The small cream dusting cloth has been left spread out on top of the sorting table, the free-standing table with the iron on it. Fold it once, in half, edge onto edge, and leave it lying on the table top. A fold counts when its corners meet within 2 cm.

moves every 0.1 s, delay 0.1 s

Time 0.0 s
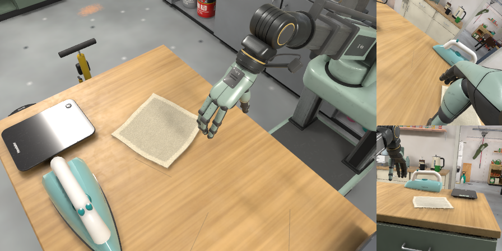C551 R523642369500600500421500438096t515488623i521606624m504606625r487607622e560603402

hold
R497500501500501500500t500503501i500497501m500496500r500496500
R493500504500504500500t500507501i500493501m500493500r500493500
R484501508500509500500t500510501i500490501m500490500r500490500
R475502513500514499500t500511500i500490500m500489500r500490500
R466503518500519499500t500511500i500490500m500489500r500489500
R460504521500522499500t500511500i500490500m500489500r500489500
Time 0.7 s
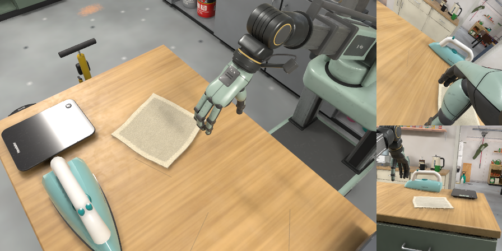C551 R518643371500600500416500446079t515500624i521594625m504594625r488595622e557603403

R456504523500525499500t500511500i500489500m500489500r500489500
R455505524500526499500t500511500i500489500m500489500r500489500
R454505525500526499500t500511500i500489500m500489500r500489500
R454506525501526499500t500501500i500499500m500499500r500494500
R454506525501526499500t501510499i500494499m500497499r500495500
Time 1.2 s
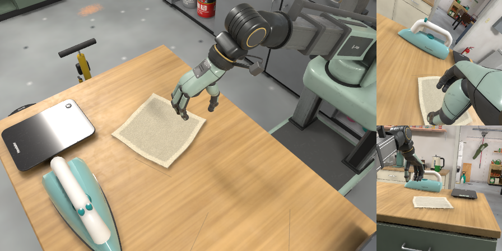C551 R502645380502600499403502476046t515516624i521577626m504577625r488577622e545604403

R454507525501526499500t500499500i500498500m500498500r500499500
R454508524500526499500t500503500i500495500m500495500r500497500
R454508524500526500500i500500501m500499500
R455510524501527500500t501515497i500492498m500497499
R455512524501527499500t500501500i500499500m500499500
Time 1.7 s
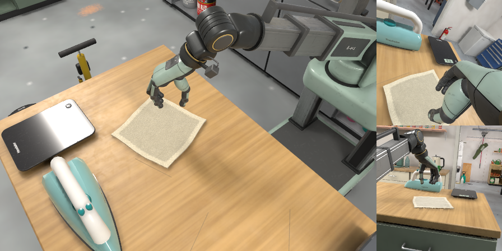C551 R486647389504600498400504507041t515518624i521574626m504575625r488574622e533605403

R456514524501526499500t500502500i500497500
R458516523500525499500t499494502i500503501m500499501
R463518520500523499500
R469520517500521500500t500498500
R478519512501517500500
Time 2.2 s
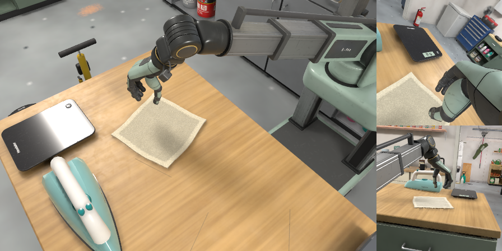C551 R469653399505600497410505543037t515521625i521572626m504573626r488573622e513609402

R486517507501512500500
R493512503501508500500
hold
hold
R500500500
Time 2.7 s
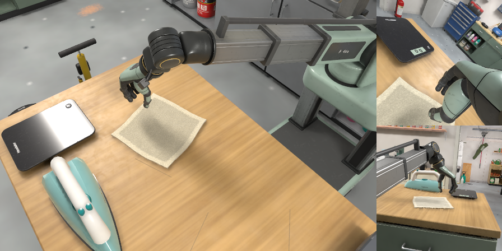C551 R464659401504600497417505555037t515520624i521572626m504573626r488573622e509614400

hold
hold
R495510499
R491521498
R488530500
R489532503
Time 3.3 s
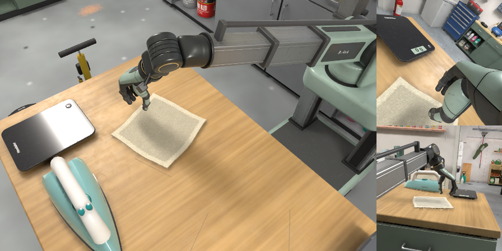C551 R462664401504600497417505555037t515520624i521572626m504573626r488573622e507618400

R492523504
hold
R498505502
hold
hold
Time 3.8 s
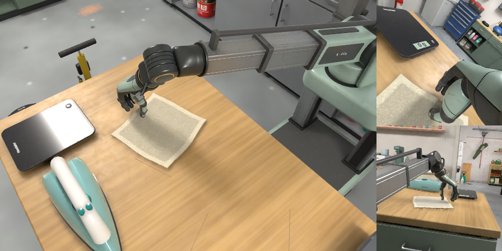C551 R460670402504600497417505555037t515520624i521572626m504573626r488573622e506623401

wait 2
R499501501
R499504502
R498506503
R498506503
R498506504
R498506504
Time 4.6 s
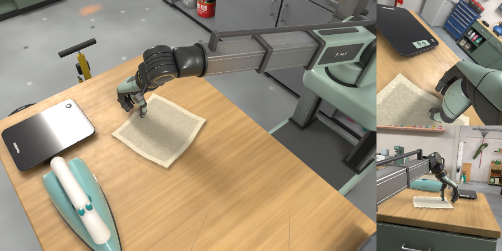C551 R460671403504600497417505555037t515520624i521572626m504573626r488573622e505624402

R498507504
R498507503
R497507503
R500500500
Rt500501500m500501500
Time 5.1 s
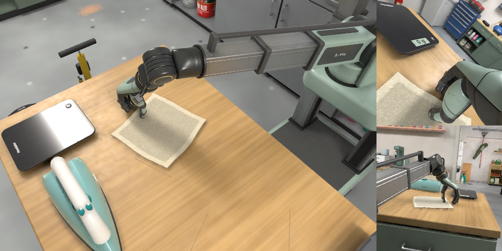C551 R459673404504600497417505555037t515520624i521572625m504572625r488573622e505626403

Ri500502500
Ri500502500
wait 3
R499501499t499500501
R499503499
hold
hold
R500503500
hold
Rt500499499i500501501
hold
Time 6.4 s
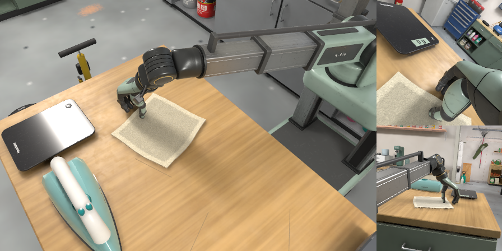C551 R459673404504600497417504555037t515521624i521573626m504573625r488573622e505626403

Rt500504499i500500501m500498500r500498500
R501503499t500505500i500496500m500495500r500495500
Rt500504500i500494500r500495500
R502503498t500504500i500493499m500495500r500495500
R503504497t500504500m500495500r500495500
R503503497i500493499m500495500r500495500
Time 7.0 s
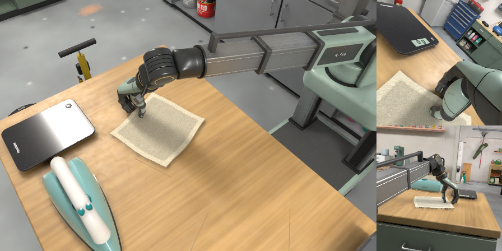C551 R460673404503600498417504555026t515526624i521568625m504566625r488566622e506626402

R503503497t500504500m500495500r500495500
R503503498t500503500m500495500r500495500
R503503498t500503500i500497500m500495500r500495500
R503503498t500503500i500497500m500495500r500495500
R503503498t500503501i500496501m500495500r500495500
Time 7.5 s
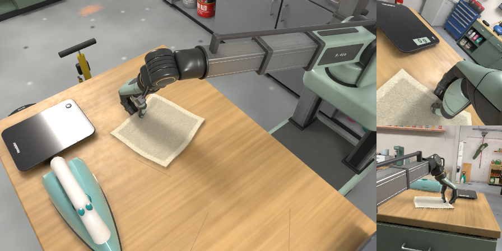C551 R461673403504600497417505555014t515532624i521562625m504559625r488559622e506626402

R503503498t500503501m500495500r500495500
R503503498t500504500i500495500m500495500r500494500
R503503497t500505500i500492499m500494500r500494500
Rt500506500i500492500m500494500r500494500
R502503498i500493500m500494500r500495500
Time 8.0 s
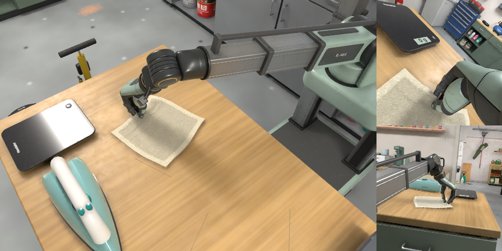C551 R462673402504600497417505555002t515537625i521557626m504552626r488550622e507626401

Rt500506500i500492499m500494499
Rt500508499i500491497
R501502499t501509497m500495497
R504495497501500501500t501515495i499490496m501493496
R509485494501500502500t502520493i498489496m501491496
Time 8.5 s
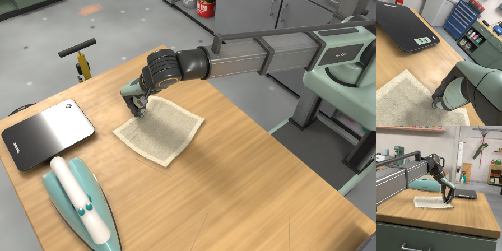C551 R462673402504600498417505555000t515539625i521547624m504550626r488547622e508625401

R518472489502500504500
R527464483502500504500
R537466476
R544475471i500492497
R547488469
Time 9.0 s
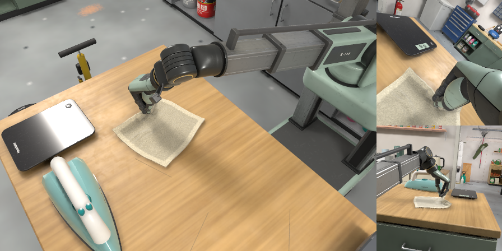C551 R471663396500600500416500555000t513542625i520548625m504547626r488547622e516619397

R547500469
R540507474
R531509480t502501500i500503501m500503500r500504500
R519507488
Rm500503499
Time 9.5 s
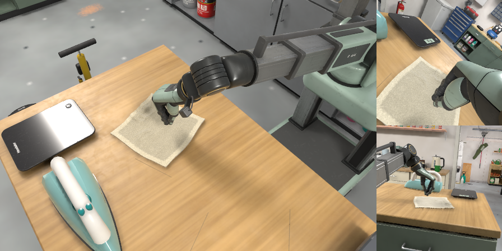C551 R487663386499600500417499555000t514541625i522550626m504549626r488550622e532619387

R503501497t502503499i499500500m500501499
hold
Rt502504499i500499499m500499500
Ri500498499
hold
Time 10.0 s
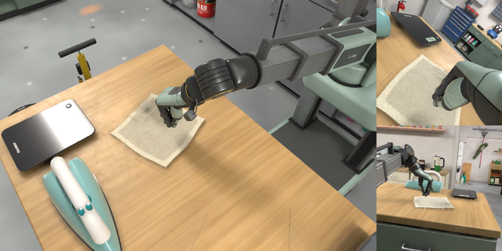C551 R488664385500600500417500555000t514542625i521551626m504551626r488551622e533619386

Rt502504499
hold
hold
Rt501503499
hold
hold
hold
hold
Ri500498499
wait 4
Rm500499499
hold
hold
Rt501503498
hold
Rt501504498
R497499502t501502499i500499500m501500500r500501500
R492496506500500499500t501493501i501508502m500509501r500509500
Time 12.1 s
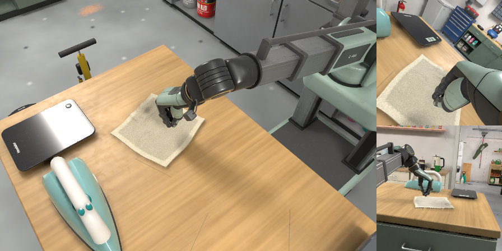C551 R488664385500600500417500555000t513542624i522551625m504550625r488551622e533619387

R483493511t501482501i501517501m500515501r500518501
R472490518499500498500t501478501i500519501m500517500r500521500
R464489523i499515499m500513499r500513499
R458490528499501498500i499509499m500509500r500507499
R457493529499500498500t500498500i499504499m500505500
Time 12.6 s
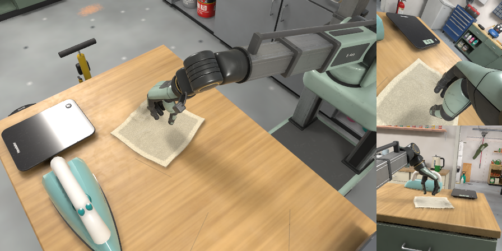C551 R481661389501600499417502555031t515522625i522570627m504568625r487571622e526617390

R456497529499500498500i499501500m500503500r500501500
R459501528499500498500
R465503523
R474503517
R485502510499500500500
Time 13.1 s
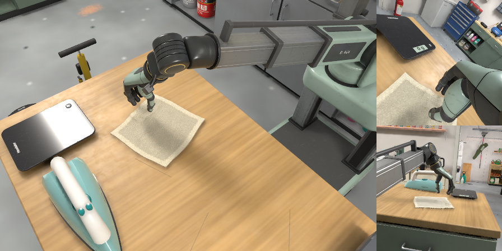C551 R464660401504600498417505555038t515520625i521573626m504573625r487573622e508615400

hold
hold
hold
hold
R499511498500501500500
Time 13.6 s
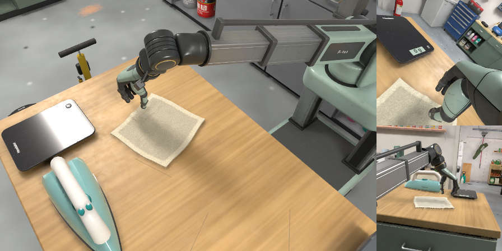C551 R462661402504600497417505555038t515520625i521573626m504573625r487573622e507615402

R497521497
R496530500
R495530503500501500500
R496521505
R497512503500501500500
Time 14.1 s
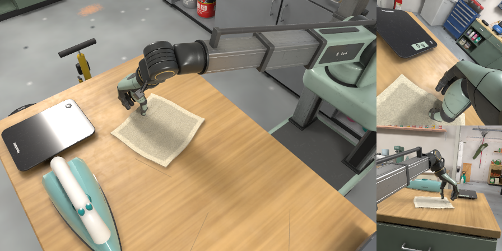C551 R461669402504600497417505556038t515520625i521573626m504573625r487573622e506621401

hold
hold
R500500500
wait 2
R500502501
R499504502
R498506503
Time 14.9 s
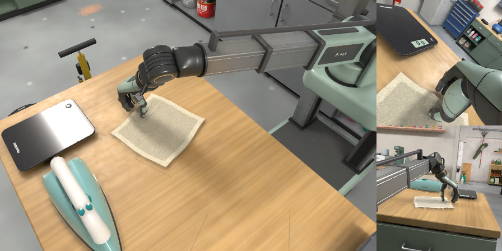C551 R460671403504600497418505557038t515520625i521573626m504573625r487573622e505624402

R498506503
R498506504
R498506504
R498507504
R500500499
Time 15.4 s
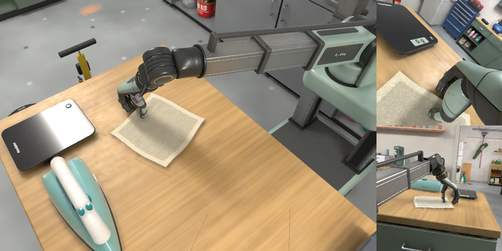C551 R460673404504600497418505557037t515520625i521571626m504573625r487573622e505626403

Ri500502500
R501499498t500502499i500503500
Rt501501499
hold
hold
R500501500
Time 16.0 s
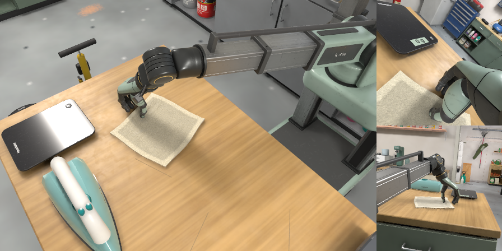C551 R460673404504600497418505557037t515521624i521573625m504573625r487573622e505626403

R500503500i500499500
Rt500500501
R500503500
Rt500500501
hold
Rt500499500
hold
Rt500503500i500498500m500499500r500498500
R501503499t500506500i500495500m500495500r500495500
R502503498r500495500
Rt500506500i500495500m500495500r500495500
R503503498t500506500i500495500m500495500r500495500
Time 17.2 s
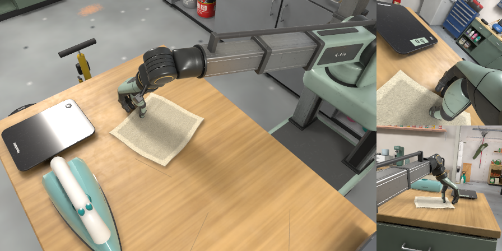C551 R460673404504600497418505557031t515524625i521571625m504569625r487569622e505626403

R503503498t500506500i500495500m500495500r500495500
R503503498t500506499i500494500m500495500r500495500
R502503498t500506499i500494500m500495500r500495500
R502503498t500506499i500494500m500495500r500495500
R502503498i500494500m500495500r500495500
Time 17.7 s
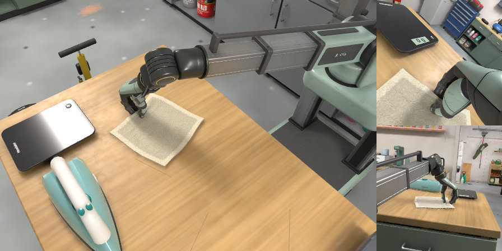C551 R461673403504600497418505557018t515530625i521565626m504562625r487562622e506626402

R503503498t500505500i500493500m500495500r500495500
R503503498i500493499m500495500r500495500
R503503498t500504500i500493499m500495500r500495500
R503503498t500505500i500493500m500495500r500495500
R502503498t500505500m500494500r500495500
